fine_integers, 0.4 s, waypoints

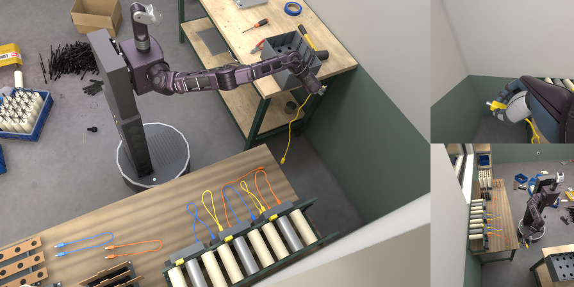R 628 -543 1219, 70 -12 -71, -17 -99 0, 10, tips 12 28 104, 20 50 105, 5 50 105, -9 36 47, -18 35 43. Base. Camera -258 -1017 2232, 30 39 -87, 86 -50 8
62824,-54338,121935,28365,-2379,11730,976,1248,2783,10425,1980,5025,10497,539,5013,10489,-890,3600,4675,-1841,3502,4290,0,0,0

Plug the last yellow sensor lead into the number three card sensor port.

62817,-54339,121946,28367,-2379,11728,0,1565,4856,9576,1792,3906,10085,481,4181,10089,-862,3579,4682,-1806,3500,4294,0,1,0
